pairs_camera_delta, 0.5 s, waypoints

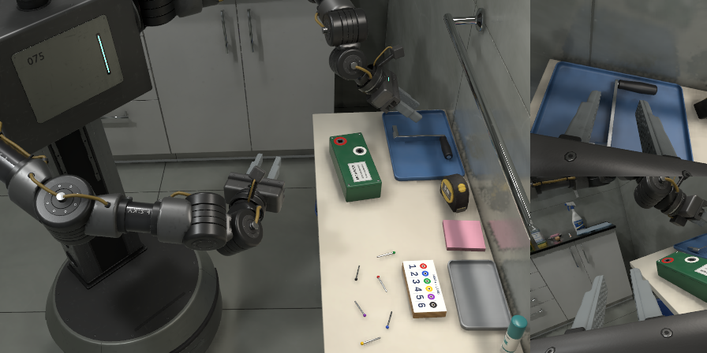R 6 -30 1218, 28 -63 72, 96 17 -22, 28. L 354 -157 1399, 81 49 33, -8 65 -75, 42. Camera 961, -7 -73 -68

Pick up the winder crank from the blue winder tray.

R: position x=+0 y=-1 z=+1 | L: position x=+27 y=+36 z=+27 rotation rx=-0.8 ry=-2.4 rz=-1.0
